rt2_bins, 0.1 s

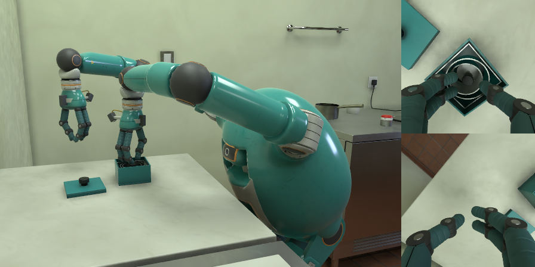R 614 -194 116, -1 2 -100, -68 73 2, 10, tips 0 -14 145, 12 13 146, -12 13 146. L 461 -61 68, 2 -1 -100, -74 -67 -1, 31, tips 0 25 146, 12 -23 147, -12 -23 147. Base. Camera 661 956 375, -37 -90 -22, -93 38 1

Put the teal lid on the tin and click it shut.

0 128 128 128 128 128 128 235 128 128 128 128 128 128 128 128 128 136 130 132 128 128 128 170 128 128 128 128 128 128 128 128 128 128 128 128
